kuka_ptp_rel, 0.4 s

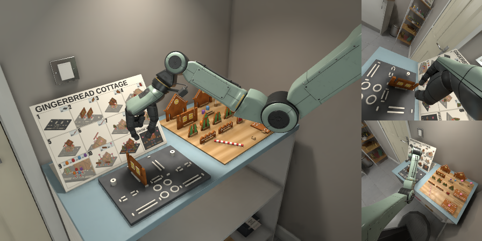R joints -43 32 84 27 -83 -37, 486 534 154, 0 8 -100, 8 99 8, 8, tips 20 37 149, 21 75 150, 8 53 87, -14 49 80. Torso joints 729. Camera -253 689 631, 80 -32 -50, -39 -92 -4

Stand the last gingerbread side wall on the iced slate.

PTP_REL {A1 4.89, A2 -4.49, A3 6.93, A4 -6.26, A5 1.44, A6 10.21}
GRIP(7.1)
SET_middle({middle_x 0.0, middle_y -0.9, middle_z 1.5})
